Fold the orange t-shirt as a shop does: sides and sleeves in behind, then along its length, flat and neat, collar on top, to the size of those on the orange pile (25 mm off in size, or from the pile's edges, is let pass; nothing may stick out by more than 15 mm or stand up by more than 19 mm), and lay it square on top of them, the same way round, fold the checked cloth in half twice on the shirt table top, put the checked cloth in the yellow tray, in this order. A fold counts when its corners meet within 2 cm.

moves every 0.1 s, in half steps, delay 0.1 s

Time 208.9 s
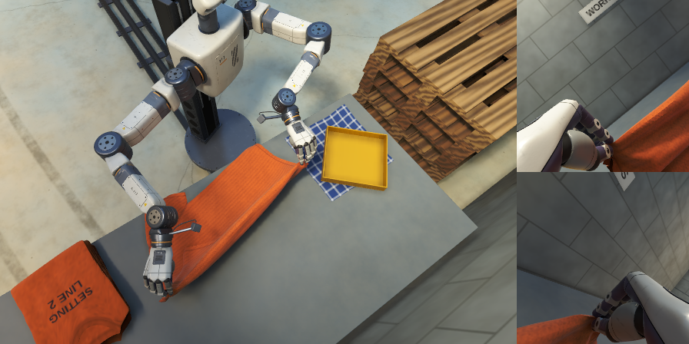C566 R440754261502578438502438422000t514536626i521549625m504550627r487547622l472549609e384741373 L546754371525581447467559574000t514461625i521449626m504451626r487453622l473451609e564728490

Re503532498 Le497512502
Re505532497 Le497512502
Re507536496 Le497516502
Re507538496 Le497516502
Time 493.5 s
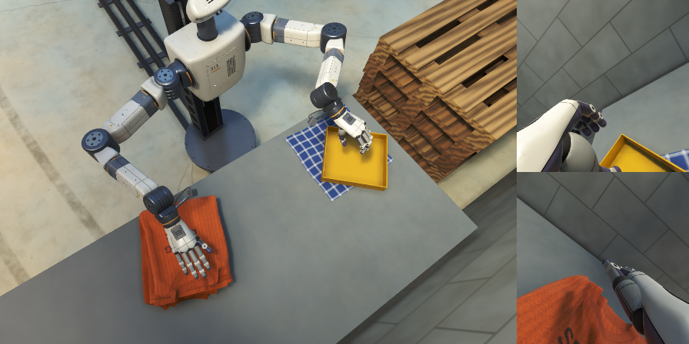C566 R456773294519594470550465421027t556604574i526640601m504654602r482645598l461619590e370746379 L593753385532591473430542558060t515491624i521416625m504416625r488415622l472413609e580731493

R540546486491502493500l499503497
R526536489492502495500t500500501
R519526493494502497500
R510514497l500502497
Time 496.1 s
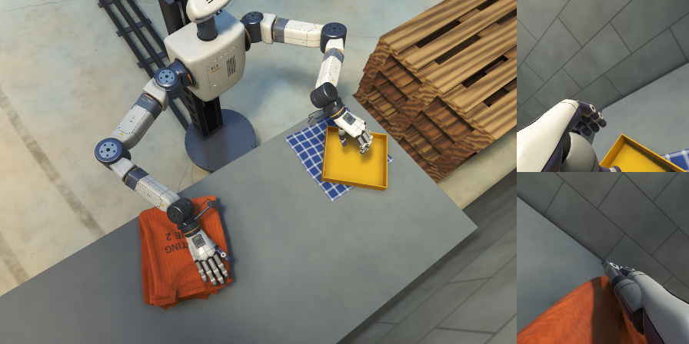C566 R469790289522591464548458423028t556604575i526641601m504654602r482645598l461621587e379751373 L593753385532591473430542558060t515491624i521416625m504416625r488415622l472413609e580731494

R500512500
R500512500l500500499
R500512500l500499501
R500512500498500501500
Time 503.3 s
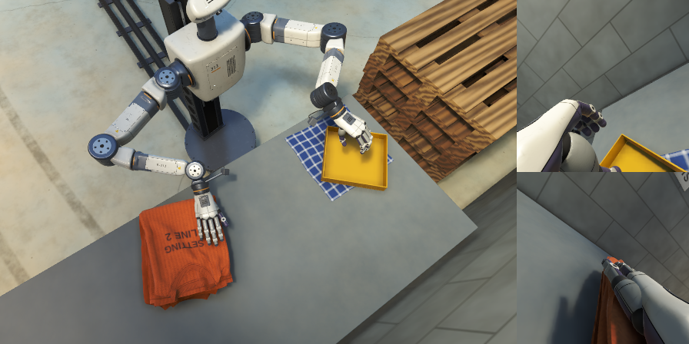C566 R466795323512591459526458413030t556604575i527644597m504654602r482645598l460623585e372751377 L593753385532591473430542558060t515491624i521416625m504416625r488415622l472413609e580731494

R497510499
R499512498
R500512500
R498512501
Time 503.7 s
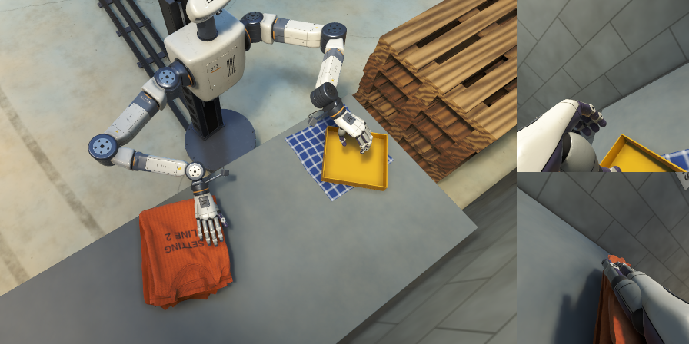C566 R466797323512591459526458413030t556604575i527644597m504654602r482645598l460623585e372751377 L593753385532591473430542558060t515491624i521416625m504416625r488415622l472413609e580731494

R497512499
R497512499
R497512499m500499501
R500512500
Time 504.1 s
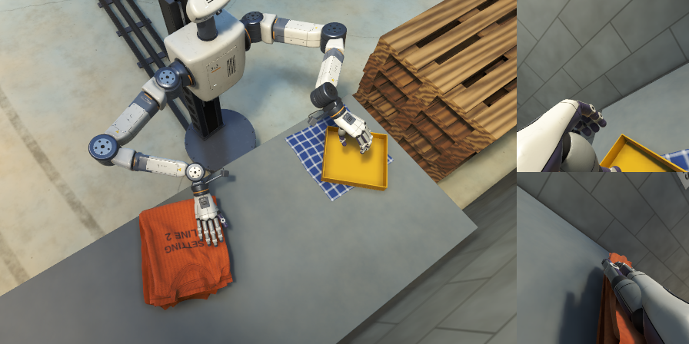C566 R466799323512590459526457413030t556604575i527644596m504654601r482645598l460623585e372751377 L593753385532591473430542558060t515491624i521416625m504416625r488415622l472413609e580731494

R499514498502502499500i499499501
R497516499t500500499
R497516499m500498502l500499501
R497518499
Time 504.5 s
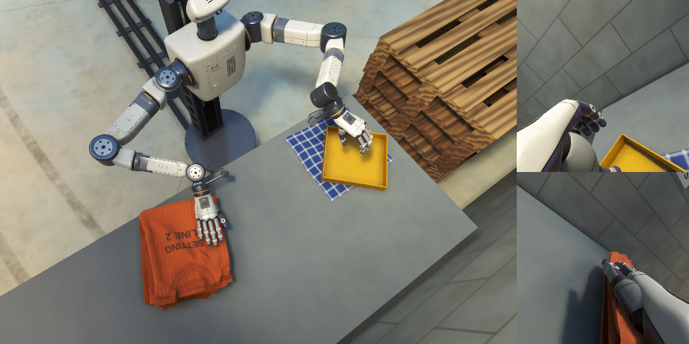C566 R466801323512590458526457414030t555604574i527644596m505655600r482646596l460624584e372752377 L593753385532591473430542558060t515491624i521416625m504416625r488415622l472413609e580731494

R497520499i499499502m499497503r500498502
R499502498500500500500i499498502m499497504l500498502
R499500498503500501500m499496505r500497503
R499502498i500498502m500496505r500497503l500498503
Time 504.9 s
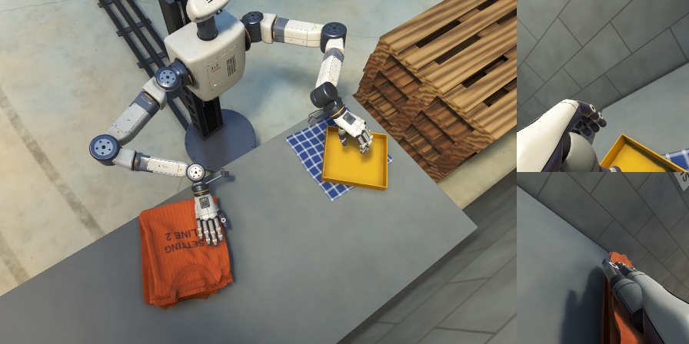C566 R466801323512590457526455414030t555604574i527644597m504654601r482646596l460623584e372752377 L593753385532591473430542558060t515491624i521416625m504416625r488415622l472413609e580731494

Rt500500501l500498502
Rr500498502
hold
hold
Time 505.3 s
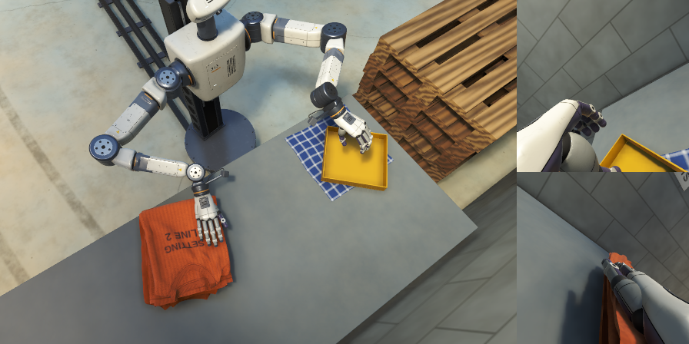C566 R466800323512590458526456414029t556604574i527643597m504653602r482644597l460622586e372752377 L593753385532591473430542558060t515491624i521416625m504416625r488415622l472413609e580731494

R498500501506500499500r500499502
R498492501
R499480498i499499501
R499470498l499500501
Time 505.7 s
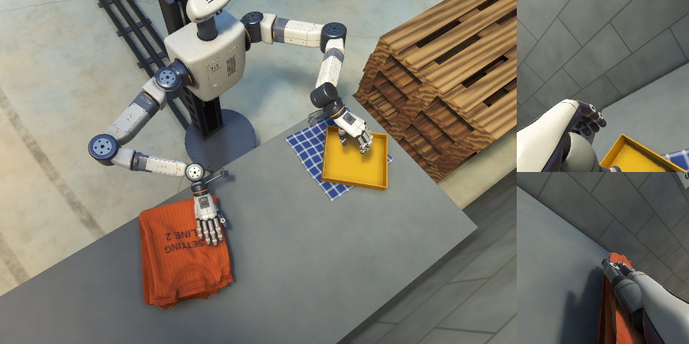C566 R466799323512591459526458413029t556604575i527643597m504653603r482644598l460622586e372751378 L593753385532591473430542558060t515491624i521416625m504416625r488415622l472413609e580731494

R497456495i500500499l499501500
R493448492503500501500m500501499r500501499l500501499
R489446486504498500500i501501499m500502498r500501498l500501498
R482450478504494500500l501500500
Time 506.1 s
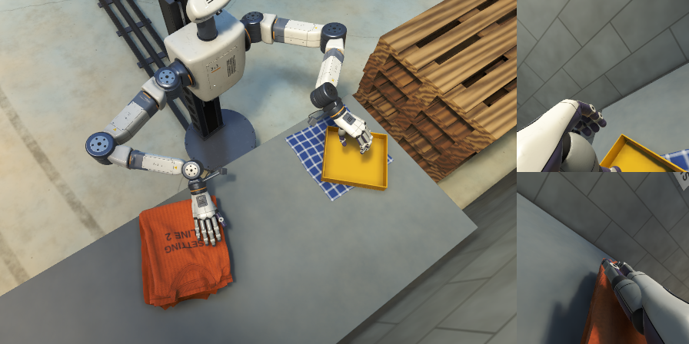C566 R465790322512591461526459413028t556604575i527642597m504652604r482644599l460622587e370750379 L593753385532591473430542558060t515491624i521416625m504416625r488415622l472413609e580731494

R476456470503492501500m500501498l500499501
R471462466502492499500
R469468463502490499500l500499500
R468472461503490501500l499503496
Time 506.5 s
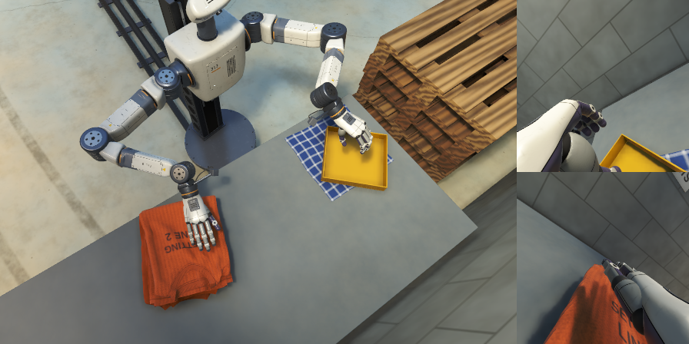C566 R460782316514592464531461413029t556604575i527643597m504653602r482644597l461619590e366747381 L593753385532591473430542558060t515491624i521416625m504416625r488415622l472413609e580731494

R470476464503490501500
R476480470500492500500
R481484476500494500500
R487488482l500503496
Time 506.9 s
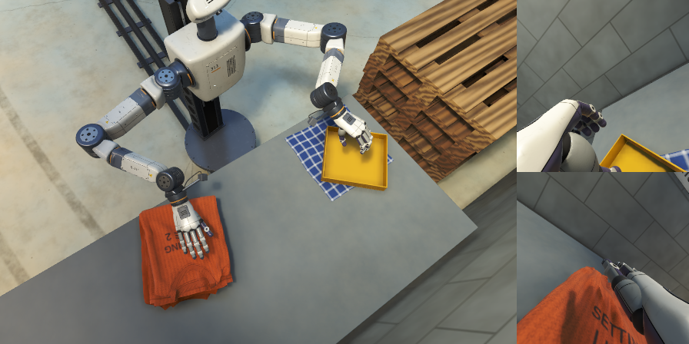C566 R454777309516593466537462415029t556604575i527643597m504653602r482644597l460620589e363746384 L593753385532591473430542558060t515491624i521416625m504416625r488415622l472413609e580731494

R492494491
hold
R500500500500498500500
hold
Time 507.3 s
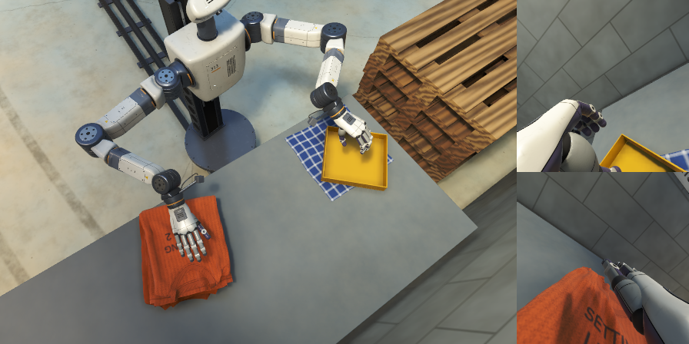C566 R453776307516593466538463415029t556604575i527643597m504653602r482644597l461620588e363746385 L593753385532591473430542558060t515491624i521416625m504416625r488415622l472413609e580731494

R500500500500500500500
R501500497
R506504490
R514506480497498499500
